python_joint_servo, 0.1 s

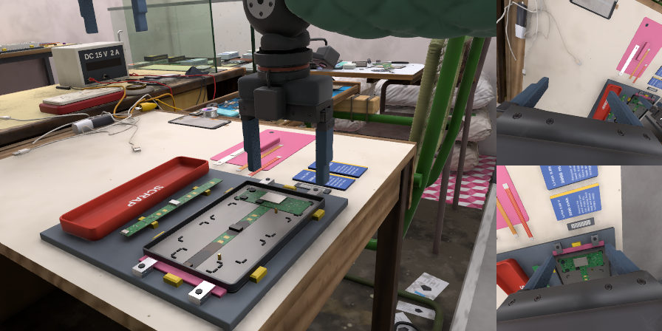R joints 89 27 -90 108 88 -90 88, 690 40 50, 1 0 -100, -11 -99 0, 93. L joints 108 59 -94 98 101 -99 40, 778 399 236, 0 0 -100, 0 -100 0, 110. Torso joints 455. Camera 239 -161 253, 80 46 -37, 48 -88 -6
right.servo_j([1.557, 0.463, -1.563, 1.890, 1.544, -1.573, 1.539])
right.gripper.move(0.093)
left.servo_j([1.886, 1.025, -1.648, 1.717, 1.756, -1.733, 0.700])
left.gripper.move(0.110)
torso.move(0.455)

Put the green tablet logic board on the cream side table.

right.servo_j([1.569, 0.461, -1.572, 1.937, 1.558, -1.566, 1.589])
left.servo_j([1.887, 1.025, -1.647, 1.716, 1.756, -1.734, 0.700])
torso.move(0.452)
